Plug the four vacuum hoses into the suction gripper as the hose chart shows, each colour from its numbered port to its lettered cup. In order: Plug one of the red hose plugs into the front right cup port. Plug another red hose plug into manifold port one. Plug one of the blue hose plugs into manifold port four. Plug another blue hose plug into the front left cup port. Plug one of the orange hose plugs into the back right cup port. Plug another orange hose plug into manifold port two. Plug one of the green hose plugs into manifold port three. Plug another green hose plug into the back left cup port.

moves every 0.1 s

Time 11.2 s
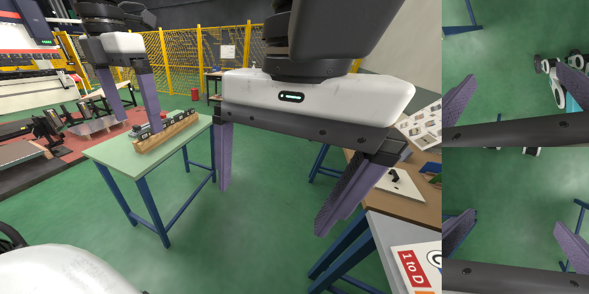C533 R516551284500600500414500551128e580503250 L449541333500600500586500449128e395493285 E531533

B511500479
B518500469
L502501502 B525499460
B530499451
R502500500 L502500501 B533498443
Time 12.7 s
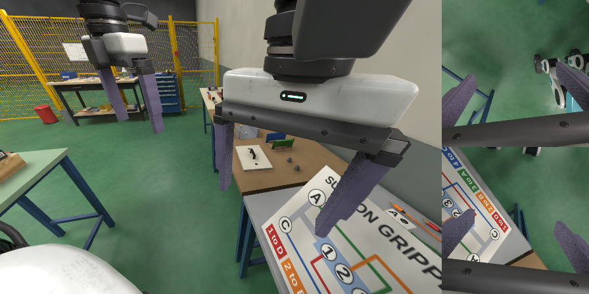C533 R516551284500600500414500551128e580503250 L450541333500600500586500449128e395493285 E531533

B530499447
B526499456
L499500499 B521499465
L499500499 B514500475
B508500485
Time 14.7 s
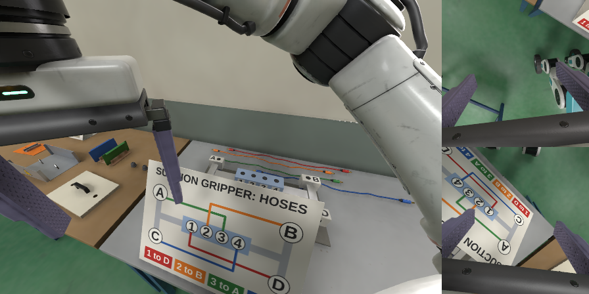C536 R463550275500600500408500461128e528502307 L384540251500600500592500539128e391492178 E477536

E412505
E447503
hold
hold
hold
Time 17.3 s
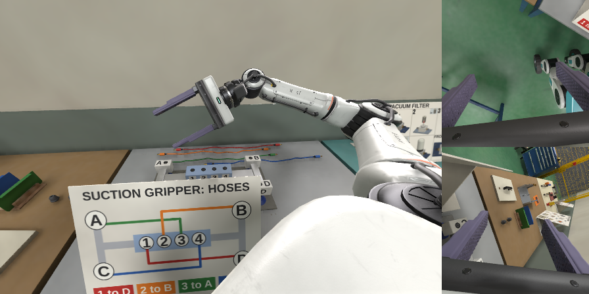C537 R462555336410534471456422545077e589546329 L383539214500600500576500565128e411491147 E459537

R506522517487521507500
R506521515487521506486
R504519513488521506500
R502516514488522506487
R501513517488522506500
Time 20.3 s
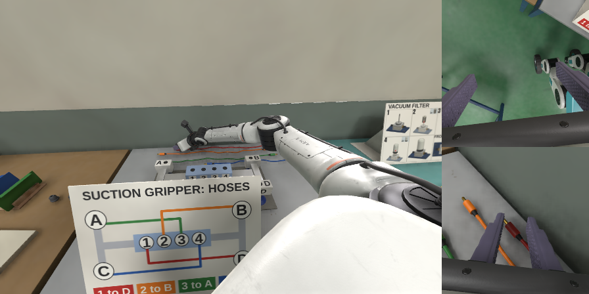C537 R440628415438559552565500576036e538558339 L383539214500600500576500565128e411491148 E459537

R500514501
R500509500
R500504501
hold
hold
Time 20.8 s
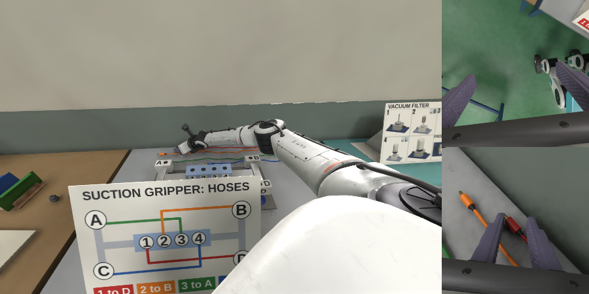C537 R440631415438559552565500576036e536561338 L383539214500600500576500565128e411491148 E459537

R500502500500500500497
hold
hold
R500502500500500500490
R500502500500500500494
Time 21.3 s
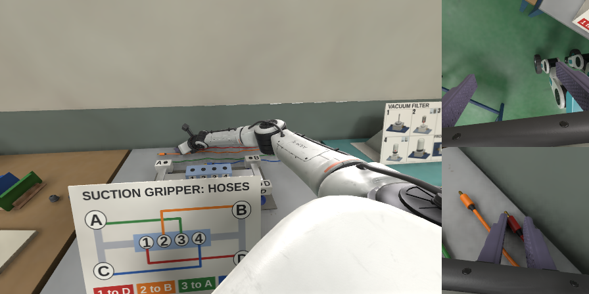C537 R440631415438558553565500576026e536561338 L383539214500600500576500565128e411491148 E459537

hold
hold
R500502500500500500497
hold
R501502500500500499497
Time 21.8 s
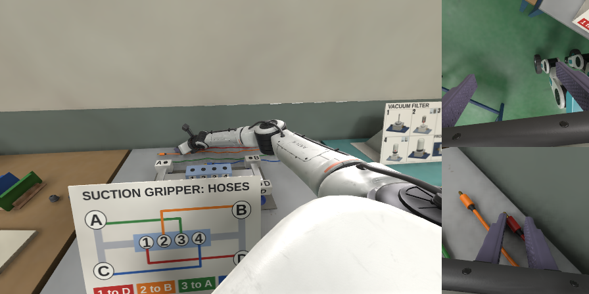C537 R440631415438558553565500576029e536561338 L383539214500600500576500565128e411491148 E459537

hold
R501502500500500500497
hold
hold
hold
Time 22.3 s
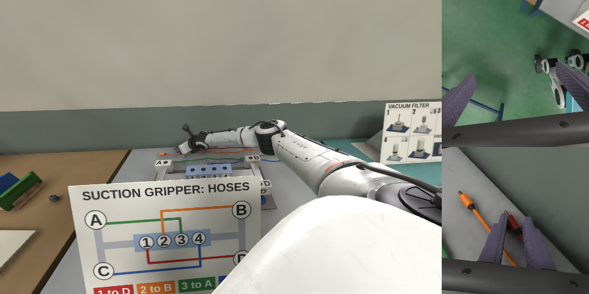C537 R440631415438558553565500576025e536561338 L383539214500600500576500565128e411491148 E459537

R500502500499500499496
hold
hold
hold
R501502500500500500497
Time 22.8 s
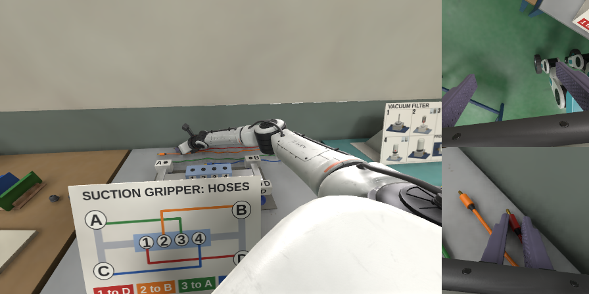C537 R440631415438558553565500576019e536561338 L383539214500600500576500565128e411491148 E459537

hold
hold
hold
R501502500500500499496
hold
hold
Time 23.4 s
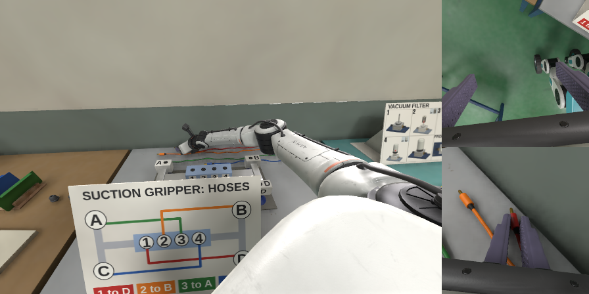C537 R440631415438558553565500576016e536561338 L383539214500600500576500565128e411491148 E459537

hold
R501502500499500500492
R501502500500500500492
R501502500500500499493
R501502500500500499494
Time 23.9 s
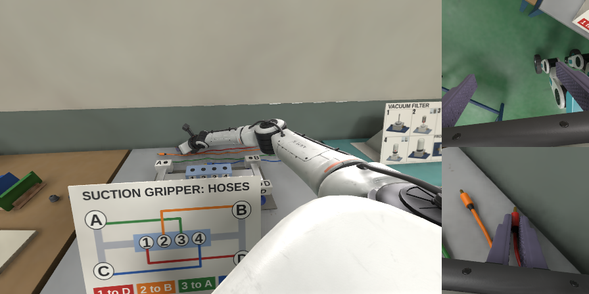C537 R440631415438558552564500577013e536561338 L383539214500600500576500565128e411491148 E459537

R501502500500500500494
hold
hold
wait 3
R502487499
R504471498499501499500
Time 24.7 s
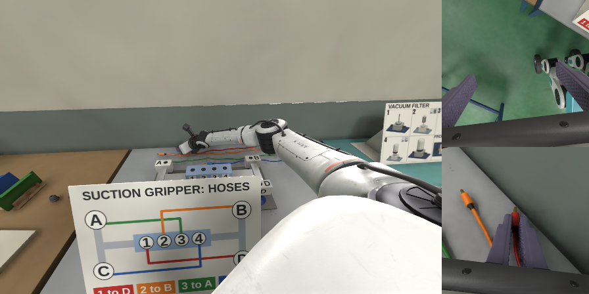C537 R440629415438558552564500577013e538560339 L383539214500600500576500565128e412491147 E459537

R508456494498500497500
R513451488497499495500
R521453483494499491500
R527457478492498487500
R533463472491498485500
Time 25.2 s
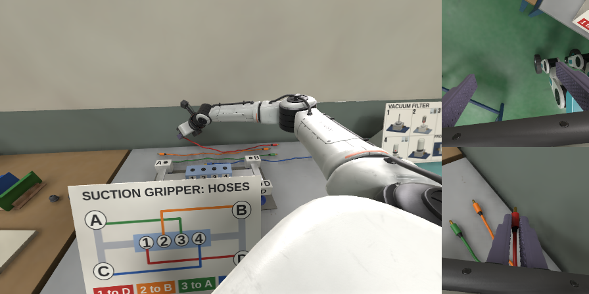C537 R450604408446570547564497577013e551543341 L383539214500600500576500565128e411491148 E459537

R537469469490498484500
R541475466489498483500
R543479464488498482500
R545484462488498481500e511480496
R546487461488497481500e509482496
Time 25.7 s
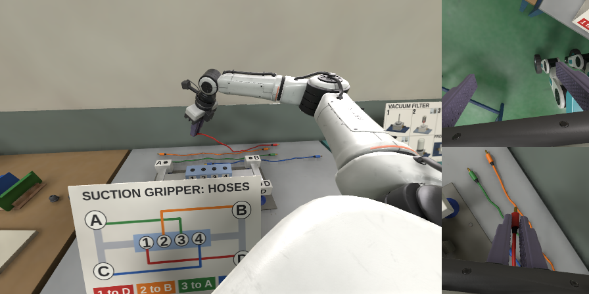C537 R472591389470591530559493580013e562531339 L383539214500600500576500565128e411491147 E459537

R548491460487497480500e508486496
R549494459487498480500e506490497
R548496459487498479500e505492497
R549498458487498479500e503494498
R549500458487498479500e502497499
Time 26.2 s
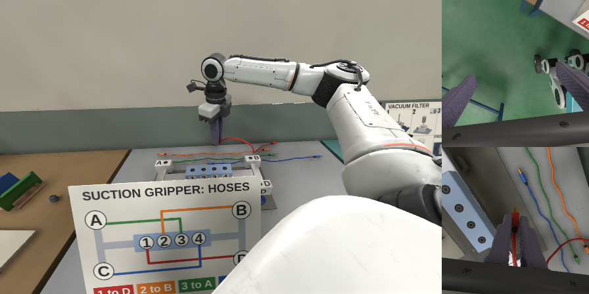C537 R499587366505600508553491585013e567526337 L383539214500600500576500565128e411491147 E459537

R549503458486498478500e503499499
R548505458486498477500e500500500
R546507458486498477500e498502501
R544511460486497478500e496500501
R541514464487498479500e496500501
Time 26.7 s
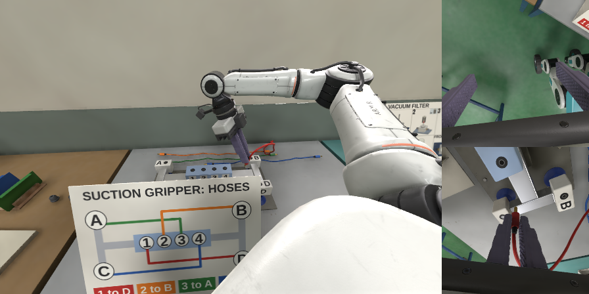C537 R525591344544588485545492589013e568526337 L383539214500600500576500565128e411491147 E459537

R530517474492499486500
R518519484496500495500
R508512492
hold
R500500500
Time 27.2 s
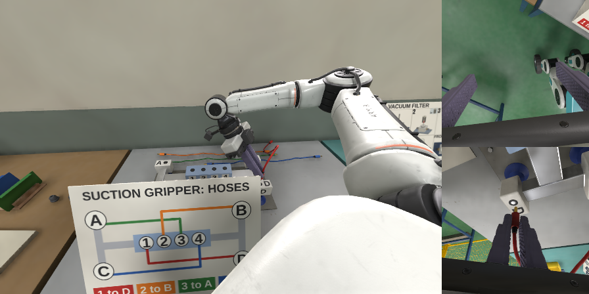C537 R534598335555581479544494590013e570529337 L383539214500600500576500565128e411491147 E459537

hold
hold
R500502498499500500500
R499504497498500500500
R499505498498500500500
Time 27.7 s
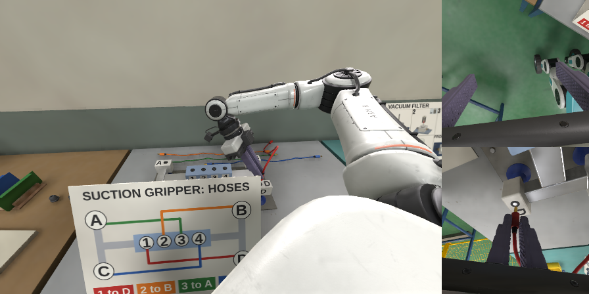C537 R534599335555581477544496590013e570529337 L383539214500600500576500565128e411491147 E459537

R500506499
R500507500
R500506500
R500503500
hold
hold
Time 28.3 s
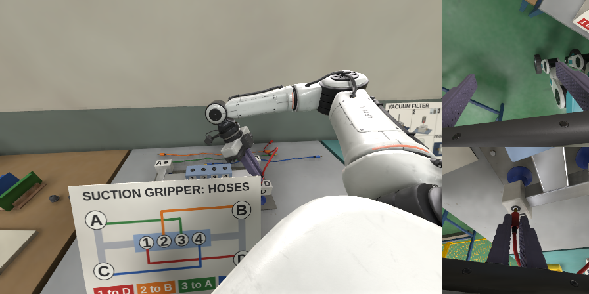C537 R534601335555580477544497590013e569531338 L383539214500600500576500565128e411491148 E459537

R500505501
R500509501
R500511501
R500510501
R500510501
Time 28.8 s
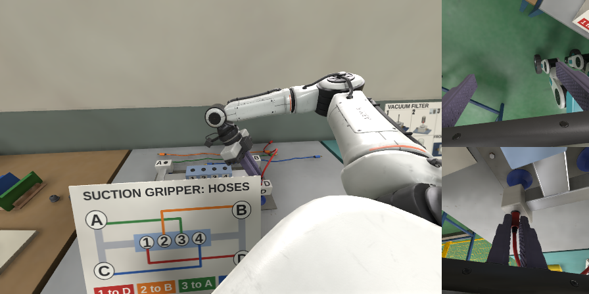C537 R534604335555580476544496590013e568532338 L383539214500600500576500565128e411491148 E459537

R500508501
hold
R500507501
R500503501
R500500501
R500498501
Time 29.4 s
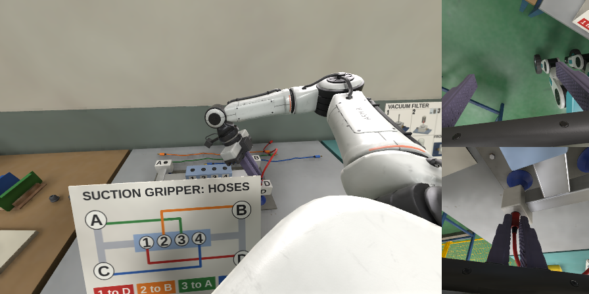C537 R534604335555580476544497590013e568532338 L383539214500600500576500565128e411491147 E459537

R500497501
hold
hold
R500497501500499500514
R500497501500499500510
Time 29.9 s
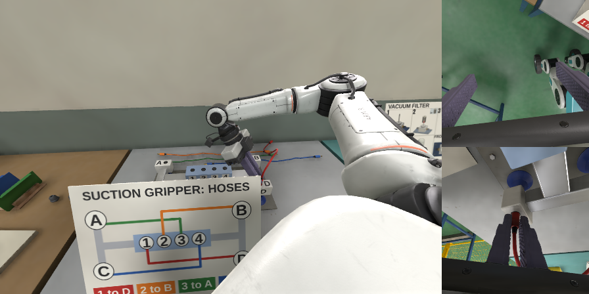C537 R534604334554581476543497590013e569532337 L383539214500600500576500565128e411491147 E459537

hold
R500497501501500499500
hold
hold
hold
hold
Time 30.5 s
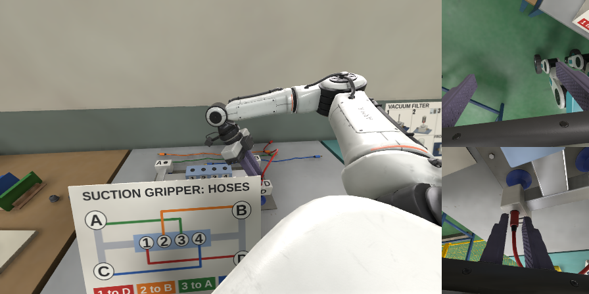C537 R534604335554581477543496590023e569532338 L383539214500600500576500565128e411491147 E459537

R492488503e492493501
R484475507e486485501
R478465512e480481501
R477460517501501500500e477473498
R483466519505507502500e488476496
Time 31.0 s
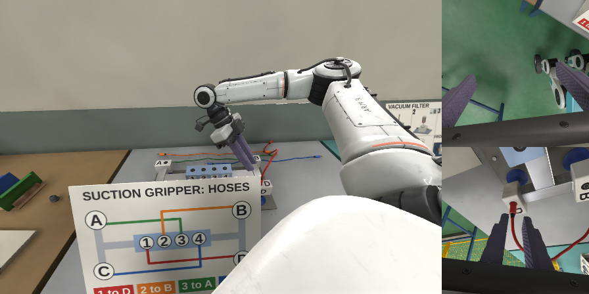C537 R525589340554581477544496590023e561522338 L383539214500600500576500565128e411491147 E459537

R492476518511513505500e505485495
R499485518514517506500
R503489518515518506505
R505492519515518506500
R506493520514519506504
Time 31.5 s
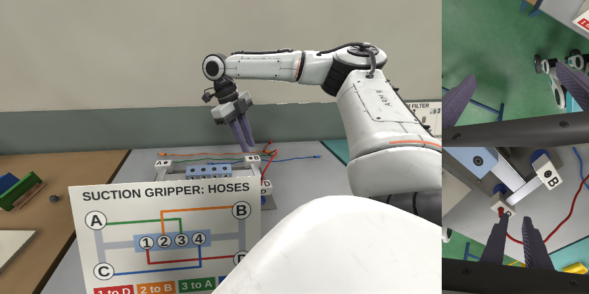C537 R524580350539591484570482569023e569518335 L383539214500600500576500565128e411491147 E459537

R509495522514519506500
R512496523514519506500
R514496524514519506500
R516497525514520506506e523505491
R518498527514520506500
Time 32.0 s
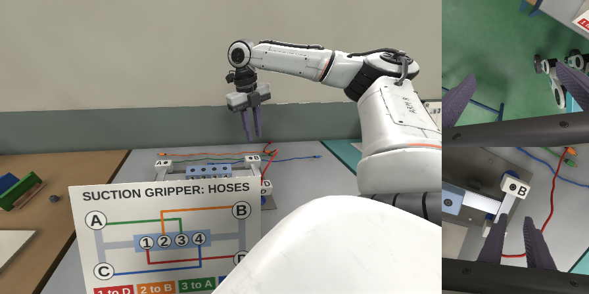C537 R531578363524597498593478531027e581521330 L383539214500600500576500565128e411491147 E459537

R521498529513520505508
R524498531513520504500
R526499533513521504500
R529500535513521504500
R533500538513521503500
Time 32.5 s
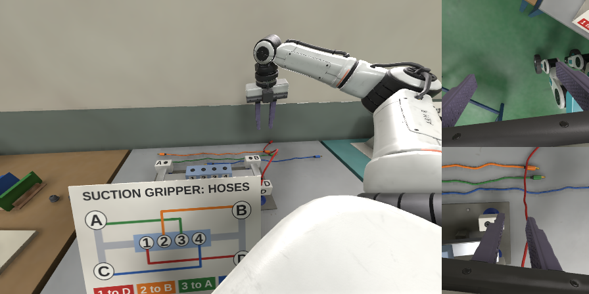C537 R545577381517598514598485487035e591528326 L383539214500600500576500565128e411491147 E459537

R536501540512521502500e509506495
R538503542511520501504e505503497
R539504542511520500500e502501498
R540506542511519499500e499503501
R539507542511519498500e494504505
